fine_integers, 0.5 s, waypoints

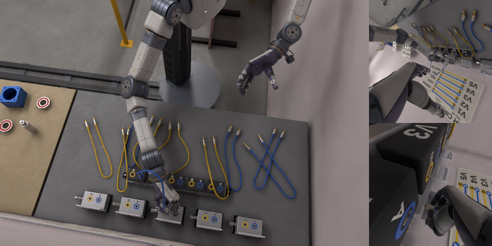R 559 -779 65, 35 -83 -44, 92 39 1, 0, tips 16 36 104, 18 57 108, 7 44 64, -10 42 57, -22 41 52. L 540 -251 330, 55 -84 2, 71 48 52, 96, tips 15 12 123, 21 -106 124, 4 -106 125, -13 -107 122, -28 -104 102. Base. Camera 680 -779 1184, -27 28 -92, 74 67 -1
55913,-77869,6541,11639,17497,-7190,0,1622,3632,10437,1833,5721,10803,662,4422,6410,-982,4249,5693,-2181,4102,5186,53984,-25062,32986,10876,11190,-3465,9600,1504,1204,12307,2111,-10570,12422,395,-10624,12529,-1255,-10687,12156,-2815,-10441,10220,0,0,0

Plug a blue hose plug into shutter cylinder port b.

55893,-77860,6453,11613,17510,-7227,1089,1801,2911,10697,1717,6528,10797,561,4414,7644,-978,4028,6500,-2078,3949,5842,53969,-25032,33015,10873,11187,-3464,9600,1502,1197,12309,2111,-10565,12424,395,-10619,12530,-1256,-10691,12154,-2815,-10438,10222,0,5,2
